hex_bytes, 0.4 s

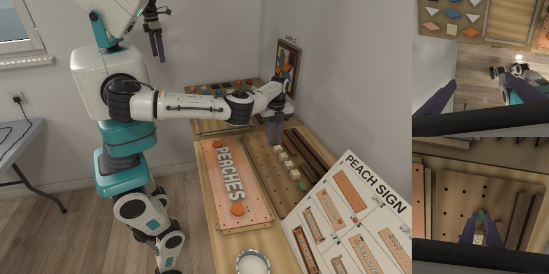R 247 616 840, 0 100 0, 99 0 14, 21. L -264 314 1205, 0 100 0, 42 0 -91, 128. Base. Camera 635, -4 56 82, 100 8 0

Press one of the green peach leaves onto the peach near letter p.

800800800800800800EF3800800800800800800000800800800
